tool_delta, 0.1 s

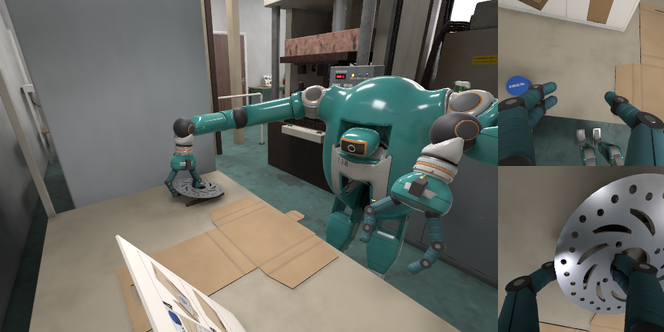R -254 413 800, -13 99 -8, 78 15 61, 50, tips 0 -31 145, 12 35 147, -12 36 147. L 249 318 363, -46 85 -25, -63 -12 77, 71, tips 0 44 145, 12 -44 147, -12 -44 147. Base. Camera 447, -1 37 93, 100 3 0

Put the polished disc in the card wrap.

R501499478512500500486t500503500i500495499m500497499 L499500500500500500501t500500500i500500500m500500500
